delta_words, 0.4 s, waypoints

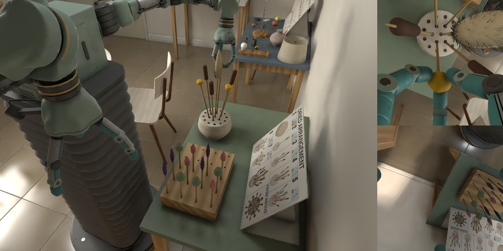R -203 363 331, 0 100 0, 45 0 89, 142, tips 0 -82 147, 71 41 147, -71 41 147. L 121 529 989, -10 97 -24, -77 -23 -60, 20, tips 0 16 146, 17 -9 146, -17 -10 146. Base. Camera 862, -2 66 75, 100 4 0

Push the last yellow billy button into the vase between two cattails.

R right 0 tipaway 0 L left 3 down 32 near 9 tipaway 0 close 14t500488495i488509494m513508493 B500500500
